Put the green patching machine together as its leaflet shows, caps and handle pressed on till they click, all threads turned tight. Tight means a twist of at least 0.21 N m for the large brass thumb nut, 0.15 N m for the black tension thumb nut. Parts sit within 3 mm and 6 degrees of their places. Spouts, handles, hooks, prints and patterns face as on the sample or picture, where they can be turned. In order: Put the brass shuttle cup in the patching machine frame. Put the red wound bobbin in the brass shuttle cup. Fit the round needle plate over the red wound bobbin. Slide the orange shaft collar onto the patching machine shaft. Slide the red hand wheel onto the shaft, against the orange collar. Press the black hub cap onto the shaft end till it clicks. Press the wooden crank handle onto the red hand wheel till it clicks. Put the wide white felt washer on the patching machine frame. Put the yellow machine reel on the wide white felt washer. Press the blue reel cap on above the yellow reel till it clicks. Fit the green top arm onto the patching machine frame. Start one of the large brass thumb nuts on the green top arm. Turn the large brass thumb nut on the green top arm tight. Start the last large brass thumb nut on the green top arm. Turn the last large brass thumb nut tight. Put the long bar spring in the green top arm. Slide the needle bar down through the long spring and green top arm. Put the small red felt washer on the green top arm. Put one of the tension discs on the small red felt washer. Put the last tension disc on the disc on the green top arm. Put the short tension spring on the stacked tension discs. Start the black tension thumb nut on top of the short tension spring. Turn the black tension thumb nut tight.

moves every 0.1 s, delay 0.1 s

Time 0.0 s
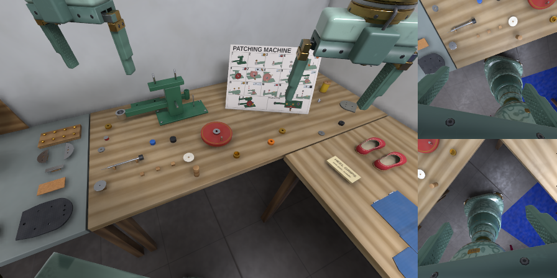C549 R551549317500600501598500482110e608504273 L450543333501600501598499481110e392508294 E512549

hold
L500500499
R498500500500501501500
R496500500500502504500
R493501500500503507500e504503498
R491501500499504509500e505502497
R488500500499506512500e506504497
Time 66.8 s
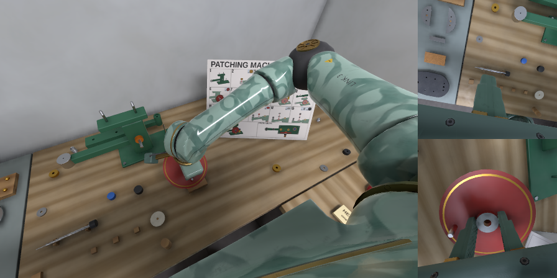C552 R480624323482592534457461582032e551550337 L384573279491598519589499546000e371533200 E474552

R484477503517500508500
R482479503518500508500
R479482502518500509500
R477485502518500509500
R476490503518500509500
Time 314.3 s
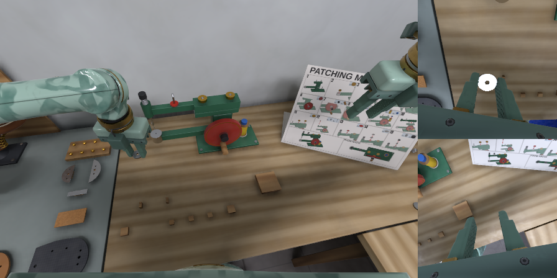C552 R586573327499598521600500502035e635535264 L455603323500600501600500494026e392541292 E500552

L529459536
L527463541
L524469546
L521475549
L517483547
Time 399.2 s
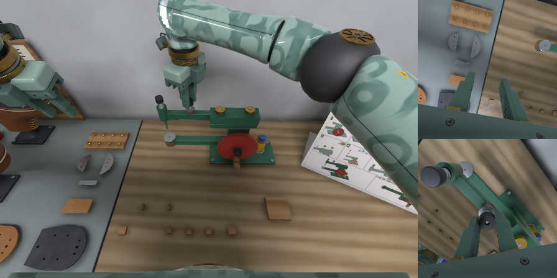C552 R486588352500600500567500575024e545534310 L417574326500598521600499502037e369533262 E500552

R500499500500557500500
R500499500500557500500
R500499500500557500500e498485498
R500499500500557500500
R500499500500556500500
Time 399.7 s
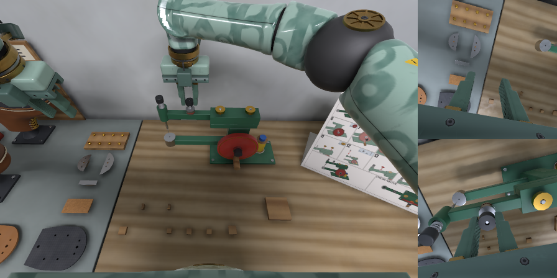C552 R486588352500600500598500480024e545528309 L417574326500598521600499502037e370533262 E500552

R500499500500557500500
R500499500500553500510
R501499500500534500500
R501499500500513500500
hold
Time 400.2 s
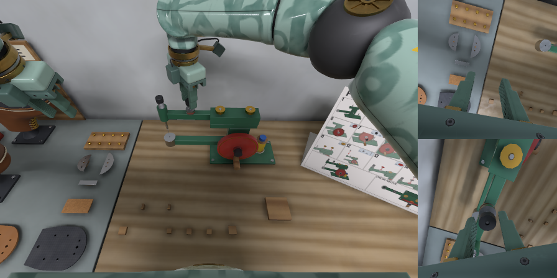C552 R486588352500600500552500415034e544525309 L417574326500598521600499502037e370533262 E500552

R500500499500496500500
R500500499500476500500
R500500499500456500500
R500499500500445500500
R500500500500443500500e501508501
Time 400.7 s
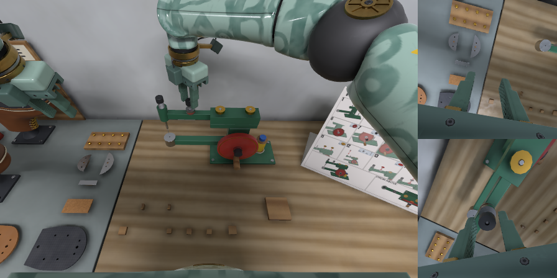C552 R486588352500600500583500444034e545528309 L417574326500598521600499502037e370533262 E500552

R500500499500443500500
R500499499500443500500
R500499499500443500500
R501500500500444500500
R500500500500443500500
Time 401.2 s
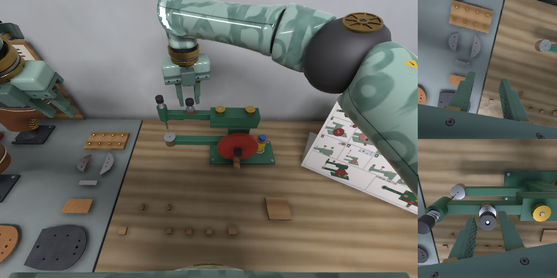C552 R486588352500600500590500544034e545533310 L417574326500598521600499502037e370533261 E500552

R500500500500443500500
R500500499500443500500
R500500499500443500500
R500500499501443500500
R500500499500443500500
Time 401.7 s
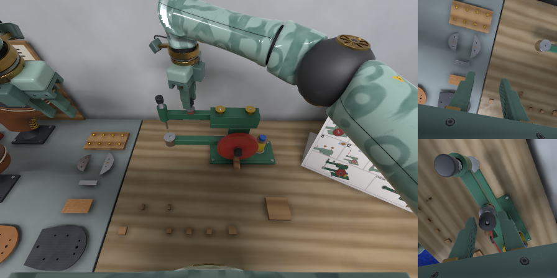C552 R486588352500600500508500600034e545539310 L417574326500598521600499502037e370533261 E500552

R500499500500443500500e499507499
R500500500500444500500
R500500499500443500500
R500500499500443500500
R500499500500443500500
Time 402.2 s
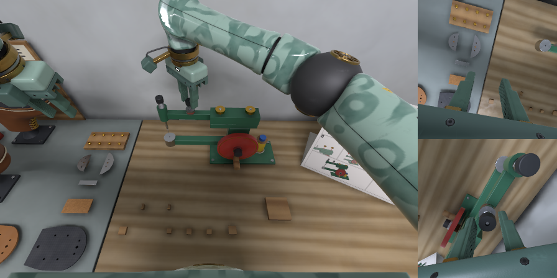C552 R486588352500600500418500557034e544544310 L417574326500598521600499502037e370533261 E500552

R500500499500443500500
R501500500500443500500
R501500500500443500500
R500499499500443500500
R500500499500443500500
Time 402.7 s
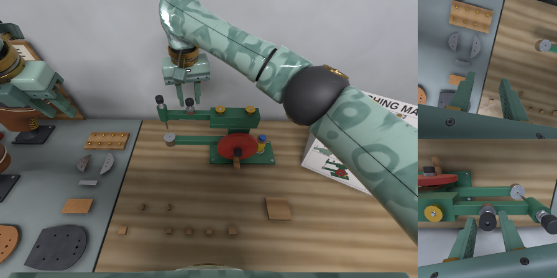C552 R486588352500600500409500458034e542548309 L417574326500598521600499502037e370533261 E500552

R500499499500443501500
R500500500500446500500
R500499500500466500500
R500500499500487500500
hold
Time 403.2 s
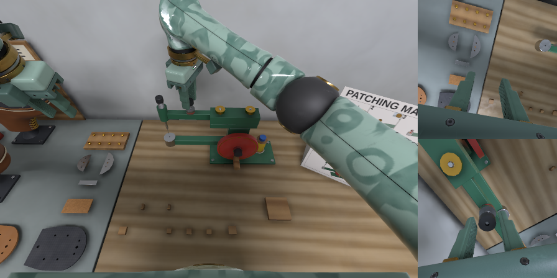C552 R486588352500600500470500405034e541551308 L417574326500598521600499502037e370533261 E500552

R500500500500500500466
R500499500
hold
hold
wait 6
R500498498500524500500
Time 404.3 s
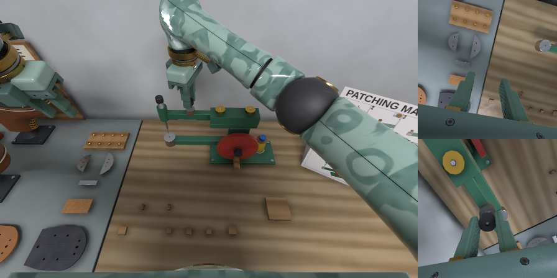C552 R486588352500600500470500405024e541551308 L417574326500598521600499502037e370533261 E500552

R500498498500547500500
R500498499500556500500
R500498499500557500500
R500498499500557500500
R500499499500557500500
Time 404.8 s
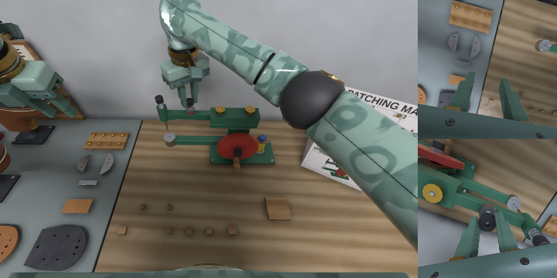C552 R486588352500600500409500459024e543548309 L417574326500598521600499502037e370533261 E500552

R500499499500557500500e505488502
R500499499500557500500
R500499499500557500500
R500499499500557500500
R500499499500557499500
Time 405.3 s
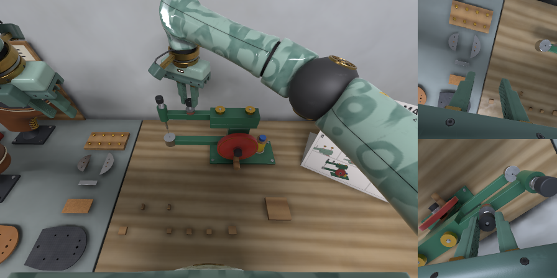C552 R486588352499600500419499559024e545543310 L417574326500598521600499502037e370533261 E500552

R500499499500557499500
R500499499500557500500
R500499499500557500500
R500499499500557500500
R500499499500557500500
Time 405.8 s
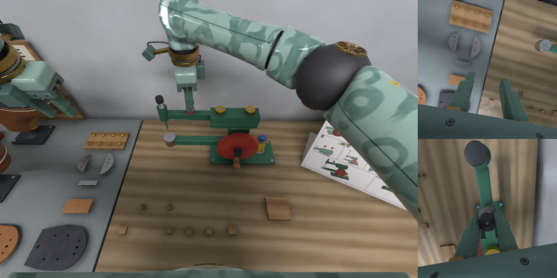C552 R486588352500600500510500599024e546538310 L417574326500598521600499502037e370533261 E500552

R500498499500557500500e500486500
R500498499500557500500
R500498498500557500500
R500498498500557500500
R500498498500557500500
